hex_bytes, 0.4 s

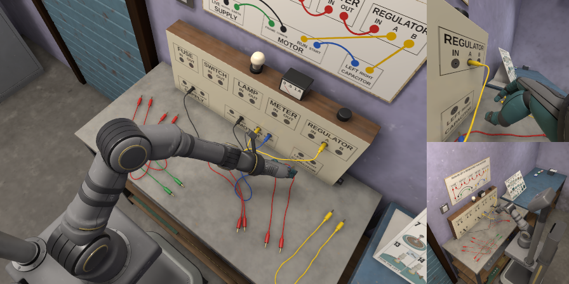R 226 812 383, 57 74 37, 74 -26 -62, 15, tips 12 20 105, 13 59 105, 5 37 62. Base. Camera 1739, 0 86 51, 100 0 0

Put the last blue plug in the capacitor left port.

6C87D08088037F9914D05800800800800800800800800800800800800
